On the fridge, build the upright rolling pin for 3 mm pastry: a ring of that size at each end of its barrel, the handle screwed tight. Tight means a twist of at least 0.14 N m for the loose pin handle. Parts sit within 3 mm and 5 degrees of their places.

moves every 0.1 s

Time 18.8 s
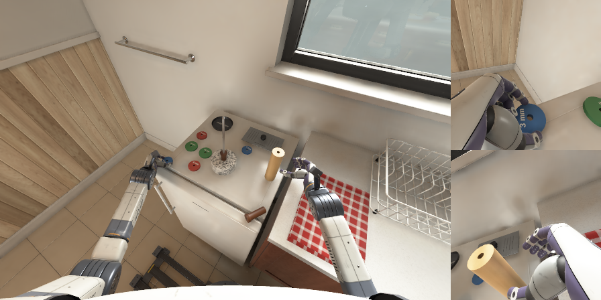C550 R559646353445551566577500564064t515508625i521586626m504587625r488587622l473588610e577635224 L422678383545570555577501436029t516484624i516423625m506456572r490460564l479461558e419633258 E500549

L500499500m500500497r500500497l501499497
L500498500m500500497r500500497
L500498499m500500497r500500497l500500498
L501498499t499487497i501514497m500500497r500500497l500500498
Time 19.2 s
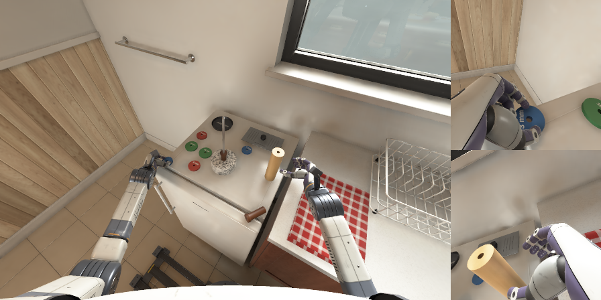C549 R559646353445551566577500564064t515508625i521586626m504587625r488587622l473588610e577635224 L422677383545570555577501436019t517477624i515430625m506456568r491460561l479460555e419633258 E500549

L506495500t500486497i502515496m500500497l500500498e500500499
L511491501t500489498i502512497m500500497r499499498l500499498
L516488501t500494499i501507499m500500497
L516488501t500496499i500504499m500499498l500499499
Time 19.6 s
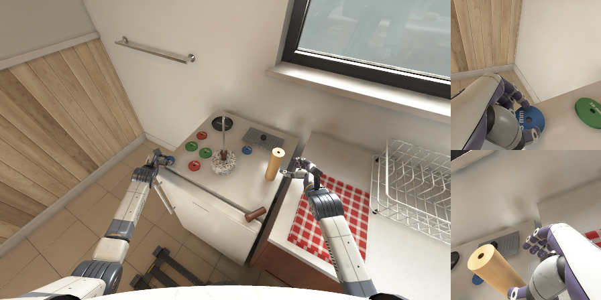C550 R559646353445551566577500564064t515508625i521586626m504587625r488587622l473588610e577635224 L425674383545570555577501436019t515477624i516431625m506456565r490460558l479460552e420634258 E500549

L511492501r500499499l500499499
hold
Lr500498499
hold
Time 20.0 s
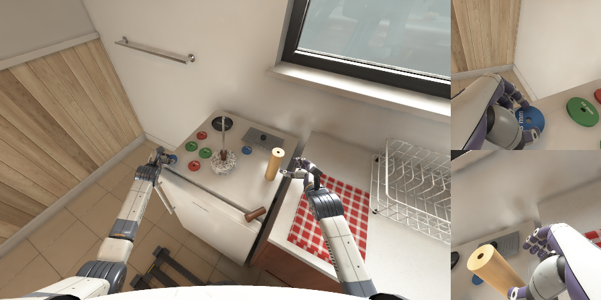C550 R559646353445551566577500564064t515508625i521586626m504587625r488587622l473588610e577635224 L429672383545570555577501436020t515478624i515430625m506455563r490458557l478458551e422634258 E500549

L500500500
L503494500
L509484500501501499500
L515471500502502498500
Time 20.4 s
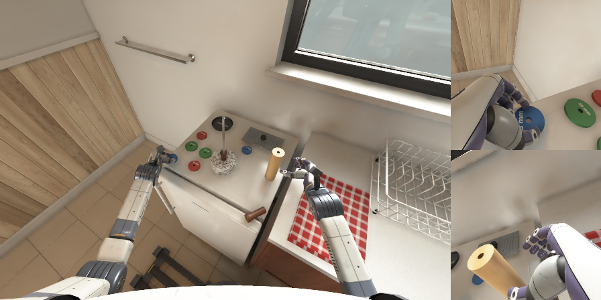C550 R559646353445551566577500564064t515508625i521586626m504587625r488587622l473588610e577635224 L429670383545570555577501436020t515478624i515430625m506455563r490457556l478458551e422634257 E500549

L520460499502502497500
L524453499502502496500e501500502
L526450499502503496500
L526449499502503496500t501493499i501507499
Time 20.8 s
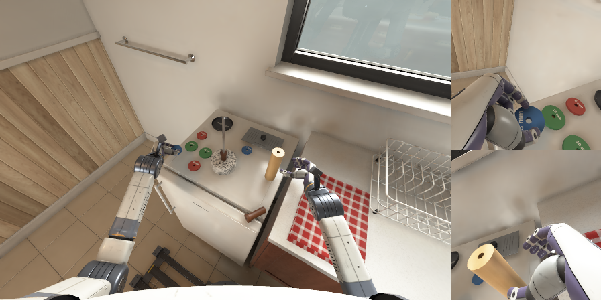C550 R559646353445551566577500564064t515508625i521586626m504587625r488587622l473588610e577635224 L439652383551566556575499434020t515478624i515430625m506455563r490457556l478458551e423634258 E500549

L526449499502503497500t501491498i501508498e496496511
L526451498502503497500t501493499i501507499e491494514
L526451496502503497500t501491498i501508498e495494515
L527451495501503496500t500490498i501510498e505495516
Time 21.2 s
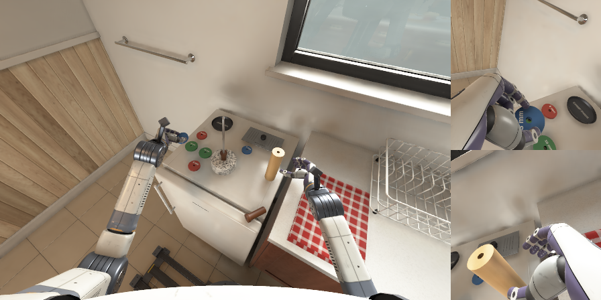C550 R559646353445551566577500564064t515508625i521586626m504587625r488587622l473588610e577635224 L450632382555562556572498431020t515478624i515430625m506455563r490457556l478458551e422633262 E500549

L528451495501503497500t501488497i502512497e503493519
L529452494501504497500t500493499i500507499r500499499e497490523
L529453493501504498500t500495499i500505499e499489524
L530453493501503497500t500493499i500507499e499487527
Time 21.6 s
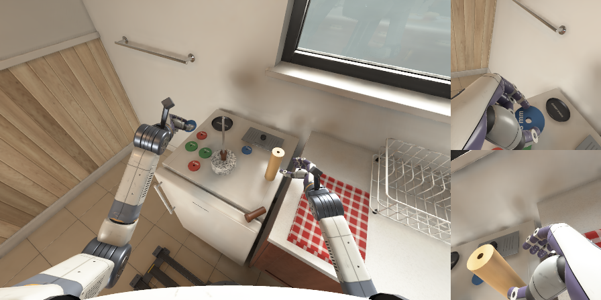C550 R559646353445551566577500564064t515508625i521586626m504587625r488587622l473588610e577635224 L461613379560559554569496428020t515478624i515430625m506455563r490457556l478458551e422630271 E500549

L533454493501503498500t501495499i501505499e501484530
L534456493500504498500t501494499i501506499e505483532
L537457493500504499500t501495499i501505499e505479534
L541463496500503500500t501493499i501507498e504474537
